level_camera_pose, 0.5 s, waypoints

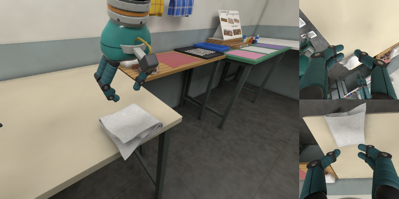R -57 144 255, -17 95 25, -82 0 -58, 43, tips 0 -31 145, 12 30 147, -12 30 147. L -258 155 119, 17 88 45, -21 -41 89, 25, tips 0 22 146, 12 -21 147, -12 -20 147. Base. Head -34 34. Camera 1060, 0 57 82, 100 0 0
R486536314483595525418500442043t500500500i500500500m500500500 L435539280517588545479459589025t500500500i500500500m500500500 B500500500 E500500

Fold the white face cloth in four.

R503543329476595482427470439045t500499500i500501500m500501500 Lt500499500
